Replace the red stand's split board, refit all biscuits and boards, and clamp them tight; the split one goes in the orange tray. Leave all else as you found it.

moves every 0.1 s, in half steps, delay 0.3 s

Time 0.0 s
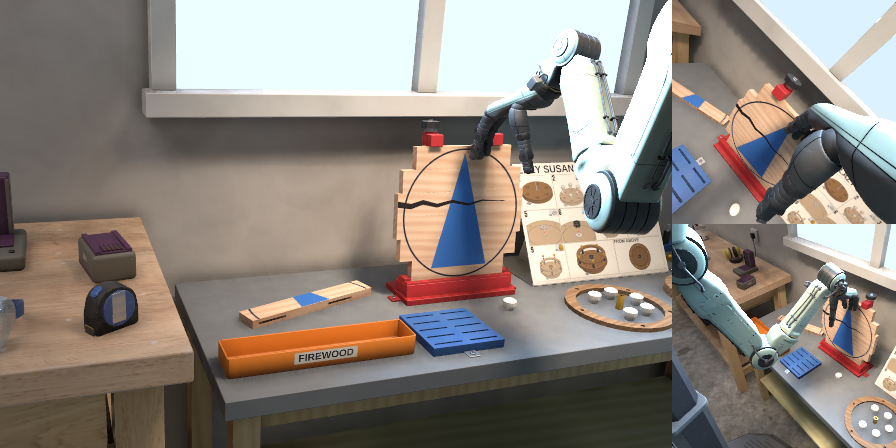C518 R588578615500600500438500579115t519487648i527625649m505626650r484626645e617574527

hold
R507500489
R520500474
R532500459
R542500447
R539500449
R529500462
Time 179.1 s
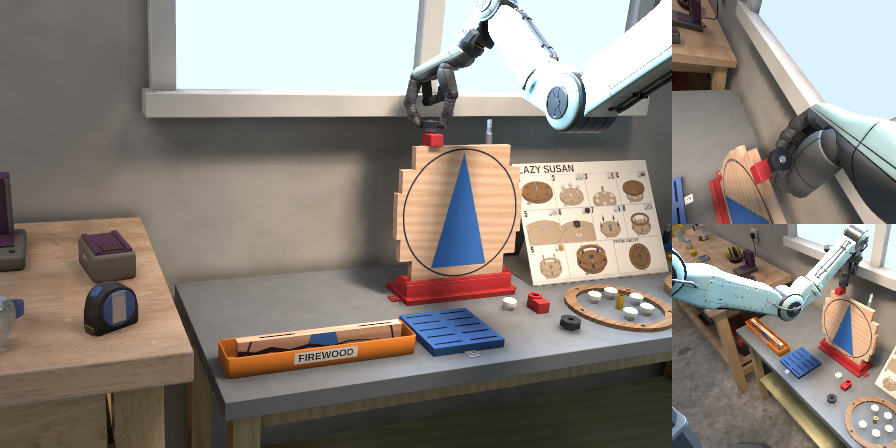C518 R552563636503599490419509558034t517529648i531582650m508581649r487549573e604540555

R496500499503574490500
R498498499503574490500
R498500499503574490500t508520495r500502499
R498500499503576490500
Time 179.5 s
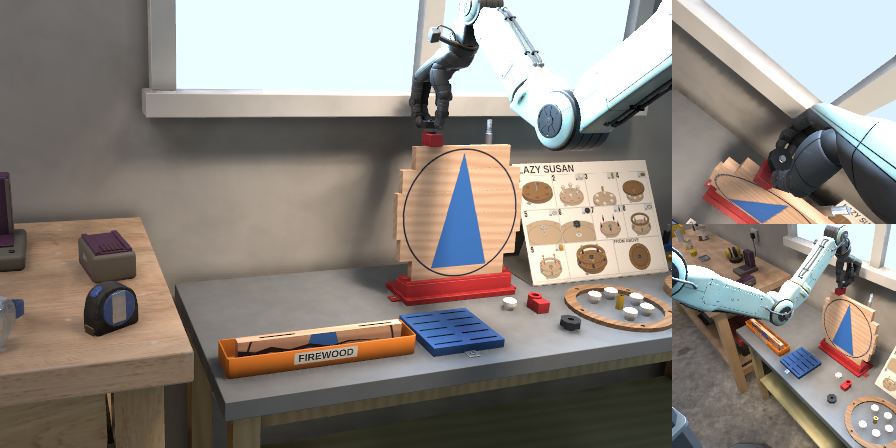C518 R552563636503599490464510593033t516529648i531581650m508580649r487550569e598546547

R496500501502576492500t510521495
R496500501500574492500
R496500501501572490500
R496500501501566490500t512521495
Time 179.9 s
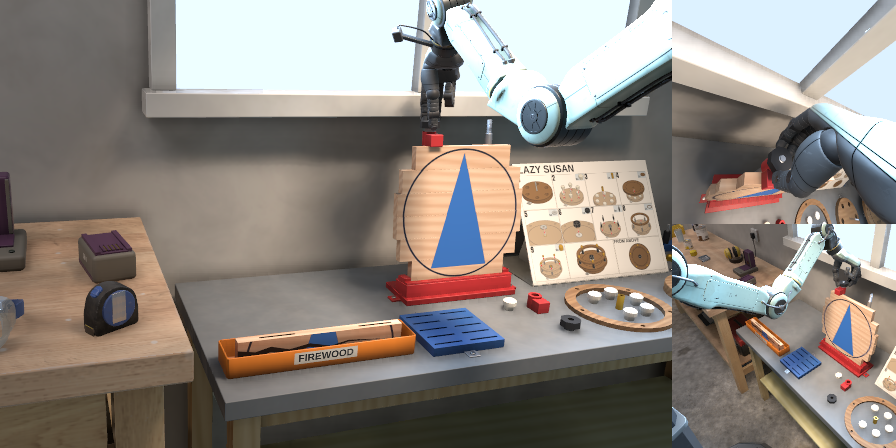C518 R552563636503600490512509599032t515529648i531581649m508580649r487551567e589543545

R498498501502562492500
R498498501502544494500t515521495
R497498503501520498500
Rt518521495
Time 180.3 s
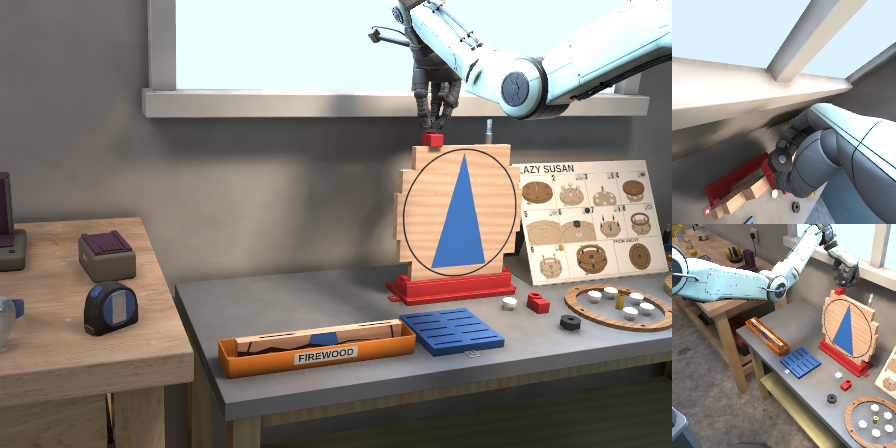C518 R552563635503599490567505574032t513530648i531581649m508580649r487552567e580532549

hold
R499502502500500500500
hold
hold
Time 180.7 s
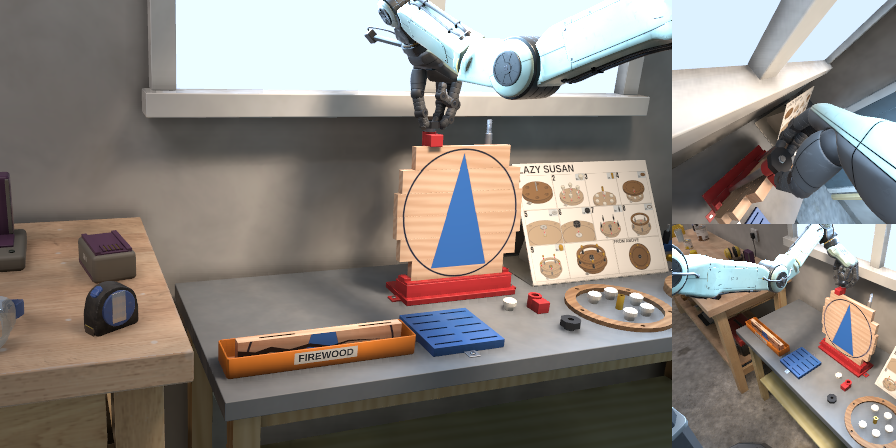C518 R552563635503600491580503560031t511530648i531581649m508580649r487552567e578526551

Rt519521495i497489498
hold
R497500503t511512498i498494499m499495499
R495500503498504499500t501501500i500499499m500499500
R494500505t500499500i500500499m500501500
R495500503498504499500i500501500
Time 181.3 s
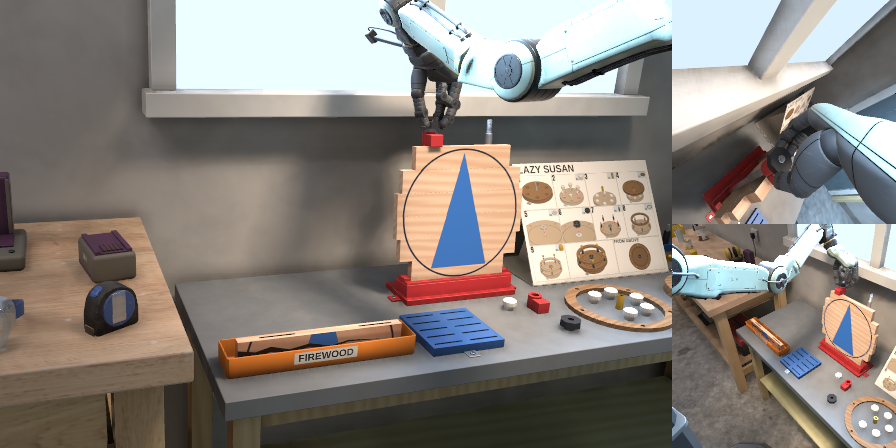C518 R553563635503600491579503561031t512530648i531581650m508580649r487552567e578527551

R496498501498492499500t502500500i500501500m500501500
R498498499497468503500t502500500i500502500m500501500
R498500499498450506500t502497500i500504500m500504500
R500502500498440506500t505492500i500508500m500510499r500498505
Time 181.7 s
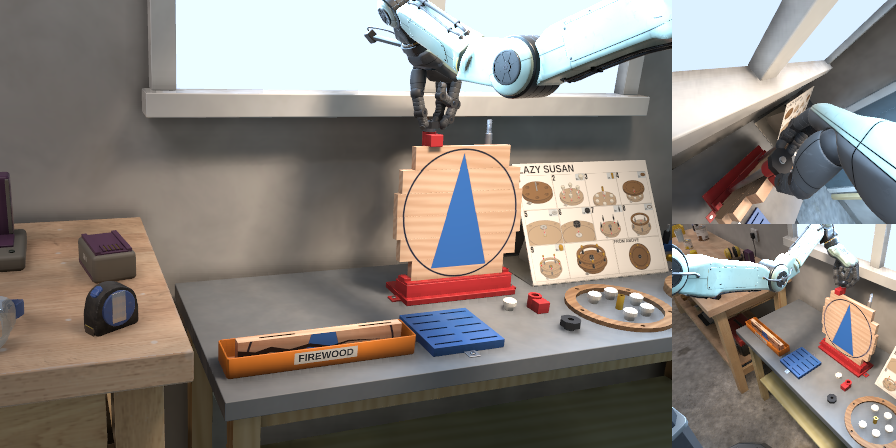C518 R552563636503600491580503560035t510527648i531582649m508582649r487552567e577525551

R502502501496430507500t506492501i500508501m500511500r500496508
R502500501498422508500t505496501m500506501r500497508
R501500498497418510500t503499500i499503500r500499506
R501500498497414510500t502500500m500499500r500500504
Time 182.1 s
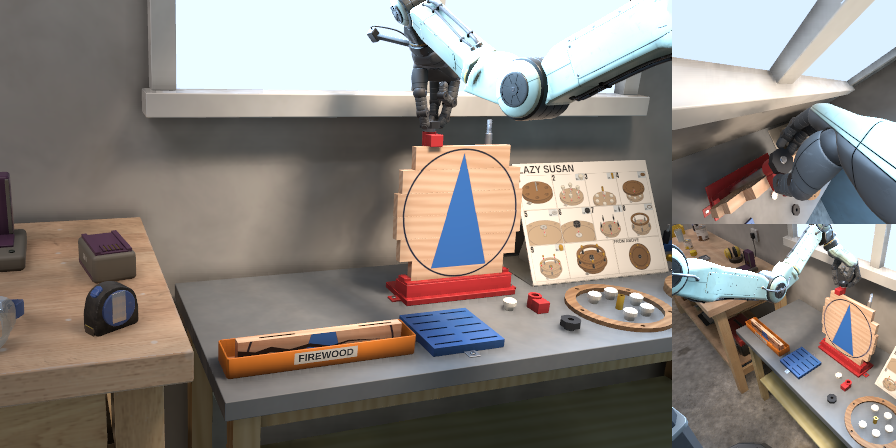C518 R552563636504599491555506583044t513524648i531586649m508587649r487551568e582535548

R502500501497414510500r500500503
R502502501495416509500
R500500500495416511500t501500500r500500501
R499500502497426510500
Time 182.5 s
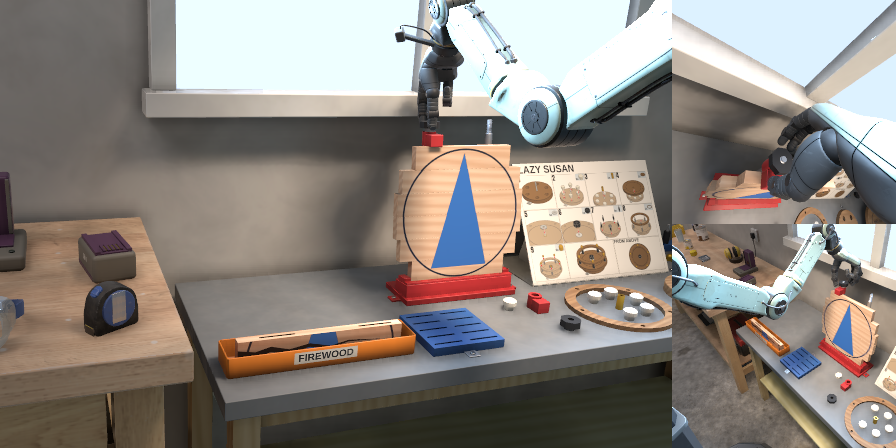C518 R552563636504599490504510599054t518520648i531592650m508593650r487548577e592545546

R502500501498456506500
hold
hold
R498500499
